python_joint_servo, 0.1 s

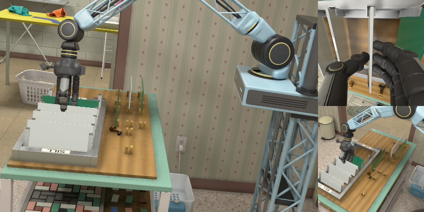R joints -17 54 -5 77 27 51 80, 832 271 122, -5 28 -96, 10 -95 -29, 4, tips 0 -15 176, 30 11 178, 0 12 178, -30 13 178. Torso joints 613. Camera 425 1785 679, 3 -95 -32, -99 -8 13
arm.servo_j([-0.291, 0.938, -0.086, 1.339, 0.468, 0.898, 1.404])
arm.gripper.move(0.004)
arm.move_thumb(0.000, -0.015, 0.176)
arm.move_index(0.030, 0.011, 0.178)
arm.move_middle(0.000, 0.012, 0.178)
arm.move_ring(-0.030, 0.013, 0.178)
torso.move(0.613)

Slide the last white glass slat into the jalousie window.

arm.servo_j([-0.285, 0.904, -0.095, 1.340, 0.450, 0.937, 1.398])
arm.gripper.move(0.010)
arm.move_thumb(0.000, -0.019, 0.175)
arm.move_index(0.030, 0.016, 0.177)
arm.move_middle(0.000, 0.017, 0.177)
arm.move_ring(-0.030, 0.017, 0.177)
